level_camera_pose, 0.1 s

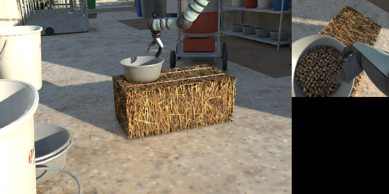R 29 465 2259, -54 84 4, 79 49 37, 55, tips 15 12 124, 24 82 125, 5 82 125, -14 82 122, -35 82 110. Base. Camera 1037, -1 34 94, 100 4 0
R507616815446584504579549537055t500500500i500500500m500500500r500500500l500500500 B500500500

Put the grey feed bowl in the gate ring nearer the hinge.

R507616814446584504579549537056 B506460488
